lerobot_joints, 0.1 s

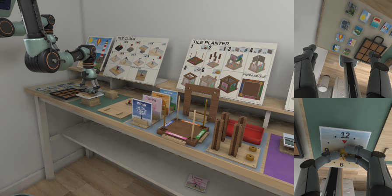R joints 1 2 97 2 -98 102, 425 -249 881, 0 0 -100, -20 -98 0, 10, tips 0 -15 129, 12 12 131, -12 13 131. L joints 44 -9 63 -7 -107 94, 625 161 1045, 0 0 -100, 0 -100 0, 126, tips 0 75 145, 12 -74 147, -12 -74 147. Torso joints 872. Base. Camera -519 -833 1207, 92 24 -31, 26 -96 4
{"right_j1.pos": 1.0, "right_j2.pos": 2.0, "right_j3.pos": 97.1, "right_j4.pos": 2.0, "right_j5.pos": -97.9, "right_j6.pos": 101.5, "right_grip.pos": 8, "right_thumb_x.pos": 0.0, "right_thumb_y.pos": -14.8, "right_thumb_z.pos": 129.0, "right_index_x.pos": 11.5, "right_index_y.pos": 12.0, "right_index_z.pos": 130.6, "right_middle_x.pos": -11.5, "right_middle_y.pos": 12.6, "right_middle_z.pos": 130.9, "left_j1.pos": 44.4, "left_j2.pos": -9.0, "left_j3.pos": 62.6, "left_j4.pos": -6.7, "left_j5.pos": -107.1, "left_j6.pos": 94.3, "left_grip.pos": 100, "left_thumb_x.pos": 0.0, "left_thumb_y.pos": 75.2, "left_thumb_z.pos": 145.4, "left_index_x.pos": 11.5, "left_index_y.pos": -74.1, "left_index_z.pos": 146.5, "left_middle_x.pos": -11.5, "left_middle_y.pos": -74.1, "left_middle_z.pos": 146.5, "t1.pos": 872.1, "forward.pos": 0.0, "left.pos": 0.0, "turn_left.pos": 0.0}

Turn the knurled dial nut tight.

{"right_j1.pos": 1.0, "right_j2.pos": 2.0, "right_j3.pos": 96.9, "right_j4.pos": 2.0, "right_j5.pos": -97.8, "right_j6.pos": 105.0, "right_grip.pos": 0, "right_thumb_x.pos": 0.0, "right_thumb_y.pos": -1.4, "right_thumb_z.pos": 120.6, "right_index_x.pos": 11.5, "right_index_y.pos": 0.8, "right_index_z.pos": 124.3, "right_middle_x.pos": -11.5, "right_middle_y.pos": 1.2, "right_middle_z.pos": 124.5, "left_j1.pos": 44.4, "left_j2.pos": -9.0, "left_j3.pos": 62.5, "left_j4.pos": -6.7, "left_j5.pos": -107.1, "left_j6.pos": 94.3, "left_grip.pos": 100, "left_thumb_x.pos": 0.0, "left_thumb_y.pos": 75.2, "left_thumb_z.pos": 145.4, "left_index_x.pos": 11.5, "left_index_y.pos": -74.1, "left_index_z.pos": 146.5, "left_middle_x.pos": -11.5, "left_middle_y.pos": -74.1, "left_middle_z.pos": 146.5, "t1.pos": 872.0, "forward.pos": 0.0, "left.pos": 0.1, "turn_left.pos": 0.0}
